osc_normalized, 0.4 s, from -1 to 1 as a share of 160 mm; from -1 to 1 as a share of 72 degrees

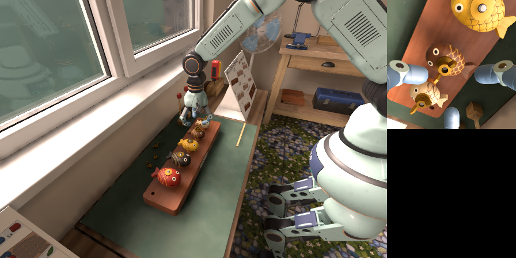R 529 36 143, 0 0 -100, 100 0 0, 56, tips 0 -36 137, 31 18 137, -31 18 137. Base. Camera 295 598 592, 31 -71 -63, -92 -39 -1

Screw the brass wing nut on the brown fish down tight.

[0.035, 0.052, -0.006, 0.000, 0.000, 0.000, 0.09, 0.000, -0.038, 0.051, 0.036, 0.024, 0.049, -0.036, 0.018, 0.056, 0.000, 0.000, 0.000]
